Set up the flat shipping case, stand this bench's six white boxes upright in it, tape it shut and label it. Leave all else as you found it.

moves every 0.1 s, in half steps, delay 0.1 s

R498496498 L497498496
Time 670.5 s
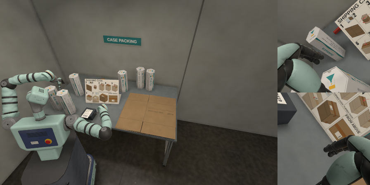C540 R415754469500600500489500599081t513490603i518589604m503590605e441698377 L318685497500600500511500401081t513510603i518411604m503410605e248648453

Lt500501500i500498500
L498496498t500507497i500492496m500495498
Lt500513493i500486493m500489494
Lt499517489i500482488m500482489
Lt499514489i500485489m500487490
Lt499509492i500490492m500491493
Li500493493m500494494
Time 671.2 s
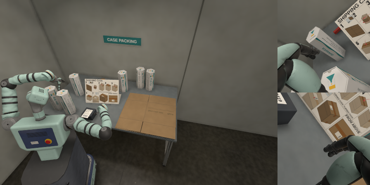C540 R415754469500600500489500599081t513490603i518589604m503590605e441698377 L318684497500600500511500401081t512528592i518395596m503394595e248648453

Lt501502498i500495495m500496497
Li500496496
Lt501501499i500497495
hold
Li500497496
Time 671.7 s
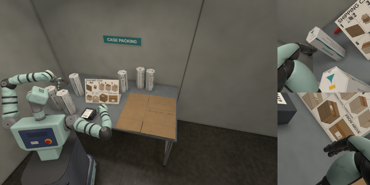C540 R415754469500600500489500599081t513490603i518589604m503590605e441698377 L318684497500600500511500401081t513531589i517390592m503390591e248648453

Ri500501500 Li500500499
Rt500496499i500505498m500502499
Rt499489494i500512493m500509495
Rt500483490i500516490m500516490
Rt500483488i500517488m500516489
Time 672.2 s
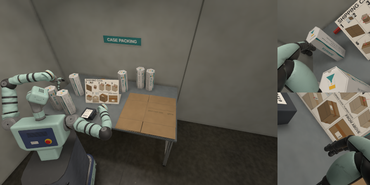C540 R415754469500600500489500599081t512483600i518595602m503594603e441698377 L318684497500600500511500401081t513531589i517390590m503390591e248648453

Rt500489490i500513489
Rt500494494i500505494m500507494
Ri500503495
Rt501499499
B500499499
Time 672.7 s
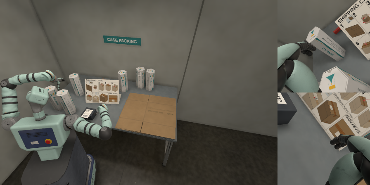C540 R415754469500600500489500599081t512469589i518608591m503610591e441698377 L318684497500600500511500401081t513531589i517390590m503390591e248648453

B500493496
B501484492
B502474487
B502464481
R508502499 B501455477
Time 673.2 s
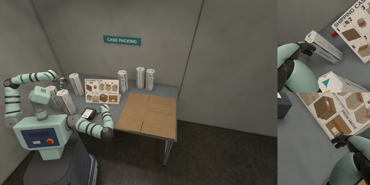C540 R425753467500600500492500600081t513469589i518610590m503610591e451698374 L329684498500600500508500400081t513531589i517390590m503390591e262648458

B501448473
B502442470
B502438467
B502435466
B502433466
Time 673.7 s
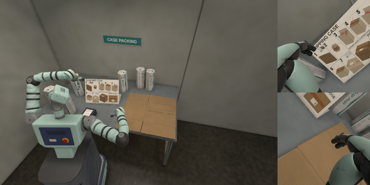C540 R466754458500600500503500600081t513469589i518610590m503610591e482698361 L374685499500600500496500400081t513531589i517390590m503390591e303648467

B502434466
B502436466
B502440468
B501445472
B501452475
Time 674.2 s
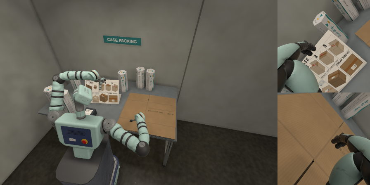C540 R509754442499600500516500599081t513469589i518610590m503610591e512698344 L424684495500600500484500401081t513531589i517390590m503390591e347648472

B502460479
B502468483
B501478489
B500489494
hold
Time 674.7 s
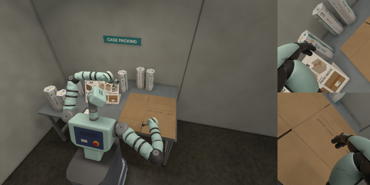C540 R531754432499600500522500597081t513469589i518610590m503610591e524698336 L449685490499600500477500403081t513531589i517390590m503390591e367648472

hold
hold
hold
hold
hold
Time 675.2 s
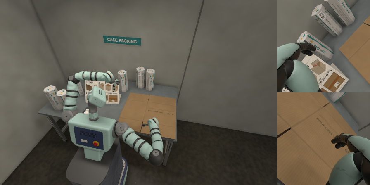C540 R530754431500600500523500597081t513469589i518610590m503610591e524698336 L448685490500600500477500403081t513531589i517390590m503390591e368648472

hold
hold
L492538514t500495505i500506505m500506505
L491578530t500490509i500512509m500512509
L491590538t500489508i500513509m500513509
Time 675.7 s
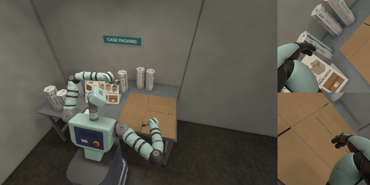C540 R530754431500600500523500597081t513469589i518610590m503610591e524698336 L447691492500600500477500403081t513529591i517392592m503392594e367651476

L490588536t500491506i500513509m500513508
L488588535i500511507m500511506
L488588533t500496502i500506503m500505503
L488588535t500496502i500505502m500504502
L488590535t500494503m500502501
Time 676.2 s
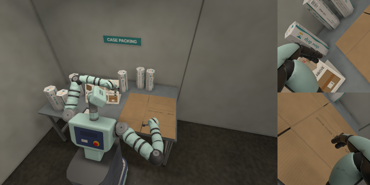C540 R530754431500600500523500597081t513469589i518610590m503610591e524698336 L445716502500600500477500403081t513517600i517409604m503408604e365664487

L488590535t500496502i500502500m500501500
L490588534t500492502i500507502m500506501
L490588534t500497501i501497499m500501500
L490588534t500492502i500501500m500503501
L490590532t500501501i501493498m500498500
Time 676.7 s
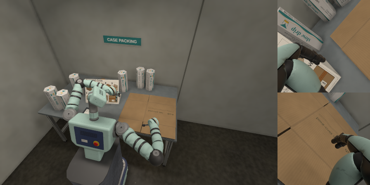C540 R530754431500600500523500597081t513469589i518610590m503610591e524698336 L443742513499600500477499403081t513510603i518416606m503412605e365680495

L491590530502498498500i500495498
L496590521m500498500
L502592510
L507594503
L510588498
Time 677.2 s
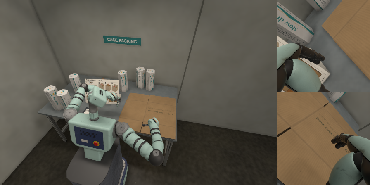C540 R530754431500600500523500597081t513469589i518610590m503610591e524698335 L443768519500600500478500402081t513510603i517414605m503410605e368698499

L506552497
hold
hold
L498496498500500500500
hold
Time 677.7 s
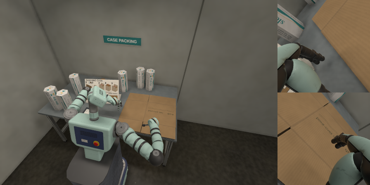C540 R530754431500600500523500597081t513469589i518610590m503610591e524698335 L444778519500600500478500402081t513510603i517414605m503410605e370703500

hold
hold
hold
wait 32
L501516494
L506534491
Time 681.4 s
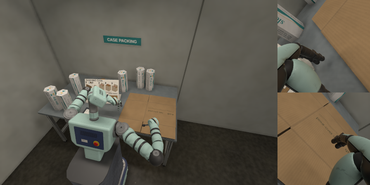C540 R530754431500600500523500597081t513469589i518610590m503610591e524698335 L444780518500600500478500402081t513510603i517414605m503410605e371704500

L520532488
L532520486
L546508485
L556500483
L562498482
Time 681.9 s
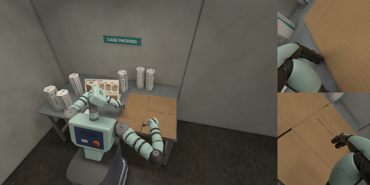C540 R530754431500600500523500597081t513469589i518610590m503610591e524698336 L455785515500600500478500402081t513510603i516414605m503410605e382710497

L562498484i502495498
L560498485
L560498483i502494498
L560498483i502494498
L562498484m501501501
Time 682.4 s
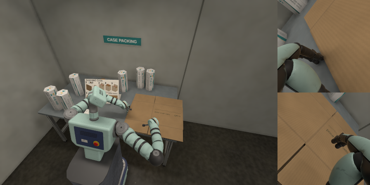C540 R530754431500600500523500597081t513469589i518610590m503610591e524698336 L472785511499600500479500402081t513510603i518410604m503409605e397714490

L562498484
L552492486
L515466493m502502501e511480494
L478436504i501500500m501501500e475448521
L472418505i499502501m500500499
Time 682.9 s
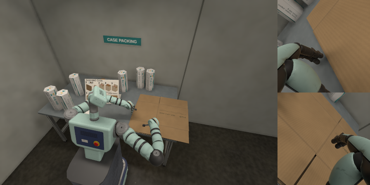C540 R531754431500600500523500597081t513469589i518610590m503610591e524698336 L481779509500600500478500402081t513510603i519408603m504411606e403711487

L484410501i499503501
L494410499
L498414500
L498446500
L498480498
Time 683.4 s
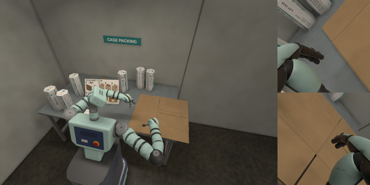C540 R531754431500600500523500597081t513469589i518610590m503610591e524698336 L479758509500600500478500402081t513510603i518411604m504410605e400699488

hold
hold
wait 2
L495494497
hold
hold
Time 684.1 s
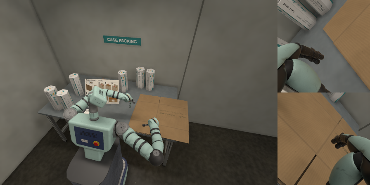C540 R530754431500600500523500597081t513469589i518610590m503610591e524698336 L479757509500600500478500402081t513510603i518411604m504410605e399698488

hold
R498492498 L498490498
R497478496502500500500e506490499 L497474496e497494494
R497460496e512476498 L497456496502500500500e495486487
R497448494e516464499 L495446495e497480482
R497444496e516464501 L495446495e497482482
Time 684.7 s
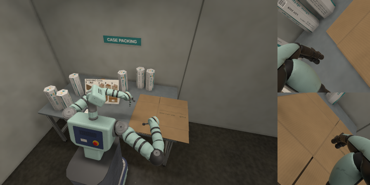C540 R530746431500600501523499597081t513469589i518610590m503610591e525694334 L479749509500600501478501402081t513510603i518411604m504410605e398694486

R498454500e517468505 L498456498e499486482
R498462502e517470505 L498466502e501488482
R500464500e515470503 L498468502e501490482
R498466500e515474503 L498470498e500496480
R498480498e516480507 L498484498500500498500e502508479
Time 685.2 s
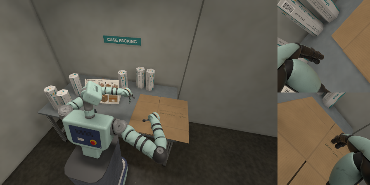C540 R530736431499600501523500597081t513469589i518610590m503610591e529685334 L479739509500600500478500402081t513510603i518411604m504410605e398690481

R498492498498500500500e512492508 L498498498e502518487
R498498500 L496502501500500500500e501516496
hold
hold
hold
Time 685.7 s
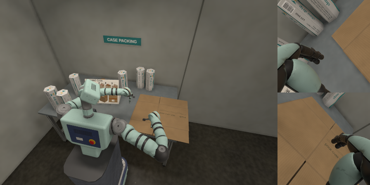C540 R531736432499600499523501597081t513469589i518610590m503610591e530684335 L479739510500600500478500402081t513510603i518411604m504410605e398693480

L459494489500510500500
L420496484498518500500
L404498485496520499500
L402498486494520501500
L406498485494520501500
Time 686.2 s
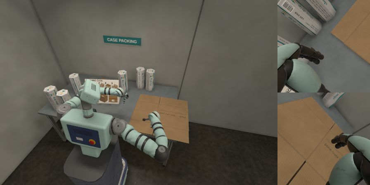C540 R530735431499600500523501597081t513469589i518610590m503610591e530684335 L460739506501600498464499407081t513510603i518411604m504410605e376695489

L408498485494520501500
L407498483494520503500
L405500483494520503500
L406500485494520501500
L412498486496518501500
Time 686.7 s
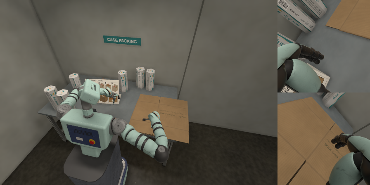C540 R531735431499600500523501597081t513469589i518610590m503610591e530684335 L435740502500600495447495415081t513510603i518411604m504410605e347697491

L443498490496512501500
hold
hold
L500496498500500502500
L498496498
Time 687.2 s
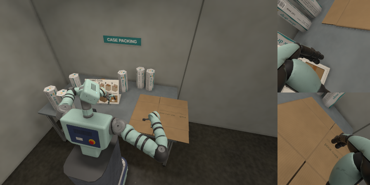C540 R531735431499600500523501597081t513469589i518610590m503610591e530684335 L428740501499600493443494418081t513510603i518411604m504410605e340697490

R495494497
R495484497e502496500 L496484499e500482498
R498468498502500500500e504484499 L498466498e499460492
R499454496e506470499 L497452496502500500500e499448486
R499446494e508462501 L497446496e499444484
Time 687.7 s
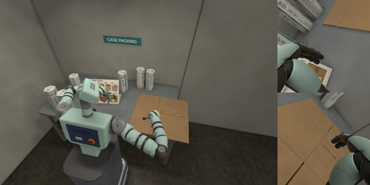C540 R531729431499600501523500597081t513469589i518610590m503610591e530681334 L428733501498600494442494418081t513510603i518411604m504410605e340689488

R497442496e509458502 L497444496e499444486
R496452501e509460504 L498454498e500454488
R496464503500500498500e509466504 L498464502e502462487
R498464502e509466502 L498466502e502462487
R498466498e507466503 L498470500e502464487
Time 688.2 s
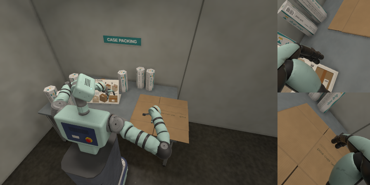C540 R530717431500600500523500597081t513469589i518610590m503610591e533671335 L428721502498600494442494418081t513510603i518411604m504410605e340675484

R497480496e505478503 L497484496498500498500e500478490
R498492498500500500500e505494505 Le501494496
R498498500 L498500500500500500500
hold
R498494500500500500500
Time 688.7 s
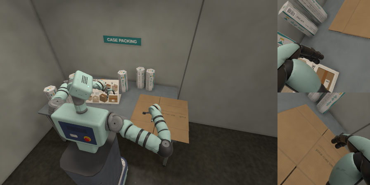C540 R530715431500600500523500597081t513469589i518610590m503610591e533668335 L428720502498600493442493418081t513510603i518411604m504410605e340673483

L497494496
R497496496 B499497500
R497496496 B495491500
B491484499
B487476499
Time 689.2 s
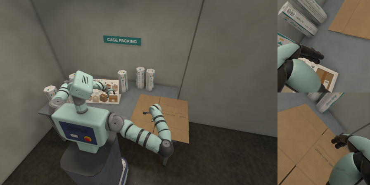C540 R533715429500600500523500597081t513469589i518610590m503610591e536668332 L431720499499600493442494419081t513510603i518411604m504410605e343673480

B483467499
B479460499
B475454499
B473450499
B471446499
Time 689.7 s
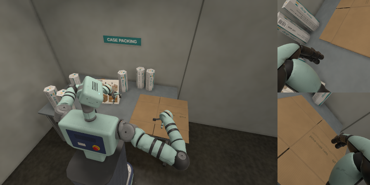C540 R553715411500600500523500597081t513469589i518610590m503610591e555668314 L451720481499600493442494419081t513510603i518411604m504410605e363673464

B469442499
B468441499
B468440498
B469441498
B470443499
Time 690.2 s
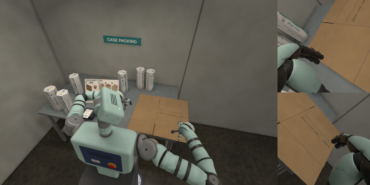C540 R581715385499600500524500597081t513469589i518610590m503610591e583668289 L480720457498600493442494419081t513510603i518411604m504410605e391673440

B471446499
B473451499
B476456499
B480462499
B483469499
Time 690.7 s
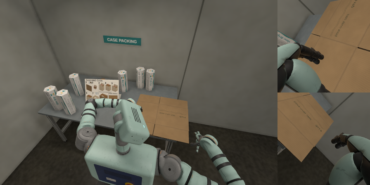C540 R604715365499600500524500597081t513469589i518610590m503610591e605668270 L502720436498600493441494419081t513510603i518411604m504410605e413673420

B487477499
B492484500
hold
hold
hold
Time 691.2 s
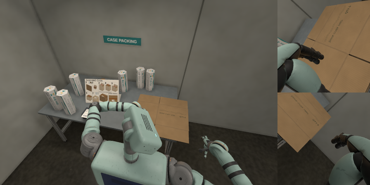C540 R610715360499600500524500597081t513469589i518610590m503610591e611668264 L508720431498600493441494419081t513510603i518411604m504410605e419673414

hold
hold
hold
hold
hold
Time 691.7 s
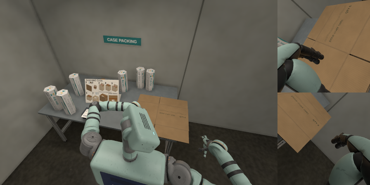C540 R610715360499600500524500597081t513469589i518610590m503610591e611668264 L508720431498600493441494419081t513510603i518411604m504410605e420673415

hold
hold
R472522524514496497500t500501501i500498501m500499501 L500516502
R448548546526494497500t500507506i500493506m500493506 L505534503
R437554554530492496500t500511509i500489509m500488509 L507540505
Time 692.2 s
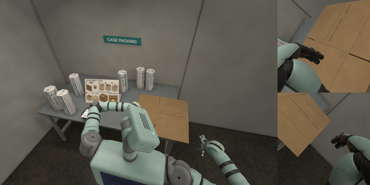C540 R604721366501600509522491597081t513470591i518608591m503609593e612672266 L509724432498600493441494419081t513510603i518411604m504410605e421675415

R435554557532492496500t500511508i500489508m500488509e499604529 L505540507
R435554557534492496500i500487508m500488508 L505538507
R431554558534490496500t500504502i500487507m500488506 L503538506
R431554558532490496500t500503502i500489506m500487504 L505538503
R433554557532490496500t500504503i500490504m500488502 L505540505500502500500
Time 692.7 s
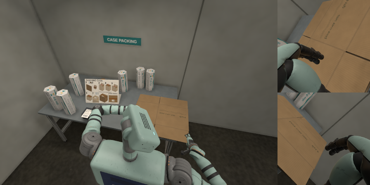C540 R587737383503593538514462592081t513482599i518590604m503590605e605706274 L511736434498600493441493419081t513510603i518411604m504410605e423683414

R434556559532490496500t500506504i500490502m500489501 L505540507
R434558559532492496500t499508503i500490500m500488500 L505540505
R435558557534492498500t499510503i500489500m500488500 L505538505502500498500
R435556557532490496500t500514502i500490500m500488500 L505540505
R439558554530492496500t500513502i500488500m500488500 L503544506
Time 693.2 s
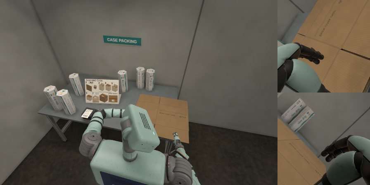C540 R570753400502577563505437577066t512494604i518574606m503571605e581732282 L513748436499600493440494420081t513510603i518411604m504410605e426690412

R447560553526492497500t500510500i500489500m500488500 L505550503
R464562545518494497500t500508499i500489500m500495500 L503564504
R481564538512496498500t500509500i500495500m500496500 L502580502
R493568530t500510500i500496500m500498500 L500590500
R500564524t500511500 L500590498
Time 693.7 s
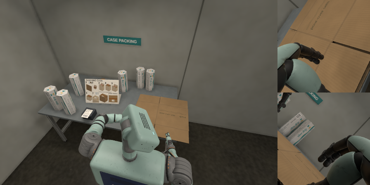C540 R563771412501567575500425567039t513509605i518561606m503561605e561742294 L514768437499600493441493420081t513510603i518411604m504410605e430702407

R501536514t500503500 L499554496
R501508504t500507499i500494499m500497499 L498516498
R500498498t500502500i500500499m500499500
Rt500506499i500498499m500499499 L499496496
Rt500502500i500503500m500501500 L500496498500502500500e503492506
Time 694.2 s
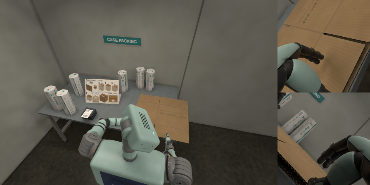C540 R563776415501567574500426567028t513517604i518558605m503559605e559743297 L514775437499600493441494420081t513510603i518411604m504410605e432706405

Ri500502501
R500496498
R500494498
hold
R500496498
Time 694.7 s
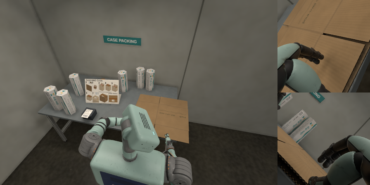C540 R563775414500567574500426567028t513519604i518560606m503559605e560743297 L514775437499600493440494420081t513510603i518411604m504410605e432705406

hold
hold
R501508504 L500510498
R504520509 L500522498
R505522513 L498526498500498500500
R503520514 L498522498
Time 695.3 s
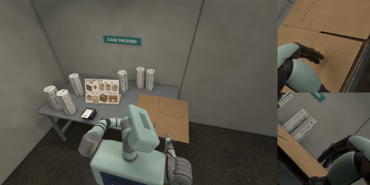C540 R564779417500567574500426567028t513519604i518560606m503559605e559744300 L514780437499600493440493420081t513510603i518411604m504410605e433707404

R503514514 L498512498
R505506515 L499504496
R505502515 L500504498m500500501
R503498514 Lm500500501
R502498510
